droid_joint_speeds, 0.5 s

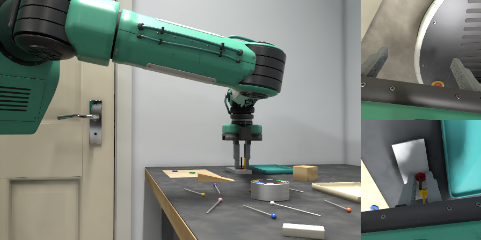R joints 77 36 -82 76 -100 88 -8, 697 -254 874, 0 1 -100, 73 -68 -1, 17. L joints -44 11 -9 94 0 -43 2, 83 263 405, 9 0 -100, -21 -98 -2, 110. Torso joints 609. Camera -268 -837 979, 76 65 3, 65 -76 0

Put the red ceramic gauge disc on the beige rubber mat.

[0.04, 0.01, 0.02, 0.03, 0.02, 0.04, 0.01, 0.90, 0.00, 0.00, 0.00, 0.00, 0.00, 0.00, 0.00, 0.00, 0.000]
